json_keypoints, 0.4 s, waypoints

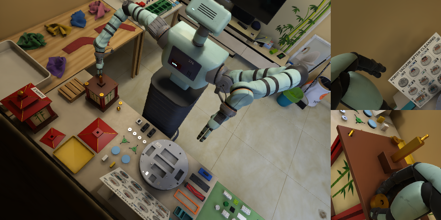R 225 -480 194, -1 0 -100, 82 57 -1, 17, tips 13 24 104, 21 53 105, 5 55 105. L 363 293 641, 1 0 -100, -100 -1 -1, 81, tips 13 10 103, 18 -89 104, 3 -90 105. Base. Camera 816 234 1320, -51 -15 -85, -59 78 22
{"right": {"points": [225.7, -479.9, 314.1, 209.5, -490.5, 194.2, 240.2, -469.1, 194.0], "thumb": [12.7, 24.2, 104.3], "index": [20.7, 53.5, 105.3], "middle": [5.0, 55.0, 104.6]}, "left": {"points": [362.0, 293.5, 760.6, 312.6, 292.9, 640.3, 413.2, 293.5, 641.0], "thumb": [12.7, 10.4, 103.3], "index": [17.8, -89.0, 104.3], "middle": [3.5, -89.5, 105.2]}, "base": [0.0, 0.0, 0.000]}

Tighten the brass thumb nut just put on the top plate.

{"right": {"points": [225.2, -480.1, 312.8, 214.5, -484.1, 192.8, 236.3, -477.6, 192.8], "thumb": [13.8, 36.4, 101.1], "index": [19.2, 46.8, 103.4], "middle": [5.5, 50.2, 103.1]}, "left": {"points": [362.6, 292.7, 760.7, 313.1, 292.3, 640.3, 413.7, 292.9, 641.0]}, "base": [0.0, -0.2, 0.000]}
